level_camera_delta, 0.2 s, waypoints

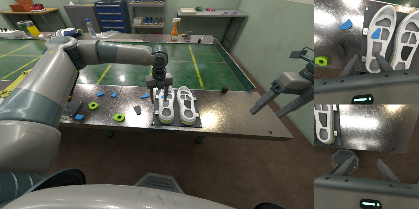R 441 342 249, 0 100 0, 99 0 -14, 88. L 10 459 425, 1 100 0, 98 -1 21, 66. Base. Head 8 49. Camera 550, 0 76 65, 100 0 0

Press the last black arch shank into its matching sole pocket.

R500501500500500500500 L424503496499482501500 B500500500 E500500
